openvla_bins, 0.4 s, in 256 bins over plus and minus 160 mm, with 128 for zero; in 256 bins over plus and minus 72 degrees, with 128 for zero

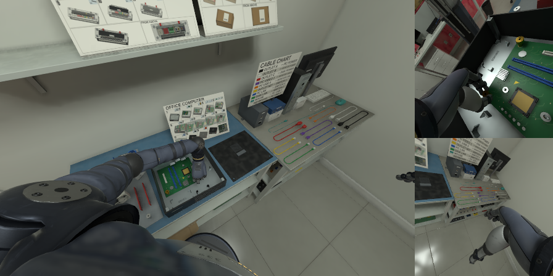R 513 149 339, 0 65 76, 37 -71 60, 96, tips 15 -12 123, 21 106 124, 4 106 125, -13 107 122, -28 104 102. L -60 222 792, 0 55 84, -4 -84 55, 9, tips 23 -35 123, 23 -60 125, 5 -57 124, -10 -41 62, -21 -39 56. Base. Camera 788, 0 -65 -76

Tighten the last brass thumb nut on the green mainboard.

128 128 128 128 128 128 255 128 128 128 128 128 128 128 128 128 128 128 128 128 128 128 128 128 128 128 167 174 0 126 122 125 127 131 127 128 131 127 128 127 126 128 128 127 128 128 128
